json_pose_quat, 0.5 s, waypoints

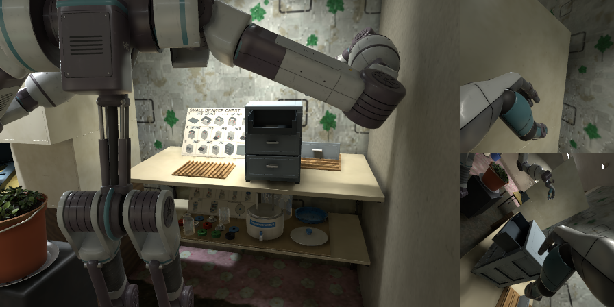R 476 -631 1136, 47 8 -88, 19 96 19, 54, tips 22 6 153, 21 106 155, 8 54 93. L 655 298 1217, 79 -11 -60, -47 -73 -49, 56, tips 22 -20 153, 30 -96 155, 6 -96 154. Base. Camera -828 -343 1253, 96 6 -27, 5 -100 -3
{"right": {"position": [0.476, -0.631, 1.136], "rotation": [0.236, 0.115, 0.962, 0.069], "gripper": 0.054, "thumb": [0.022, 0.006, 0.153], "index": [0.021, 0.106, 0.155], "middle": [0.008, 0.054, 0.093]}, "left": {"position": [0.655, 0.298, 1.217], "rotation": [0.117, -0.825, 0.348, -0.430], "gripper": 0.056, "thumb": [0.022, -0.020, 0.153], "index": [0.030, -0.096, 0.155], "middle": [0.006, -0.096, 0.154]}, "base": [0.000, 0.000, 0.000]}

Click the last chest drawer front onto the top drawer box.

{"right": {"position": [0.580, -0.696, 1.086], "rotation": [0.305, 0.150, 0.940, -0.030], "gripper": 0.043, "thumb": [0.022, 0.014, 0.153], "index": [0.021, 0.100, 0.155]}, "left": {"position": [0.656, 0.297, 1.217], "rotation": [0.117, -0.824, 0.349, -0.430], "thumb": [0.022, -0.020, 0.154], "middle": [0.005, -0.096, 0.155]}}
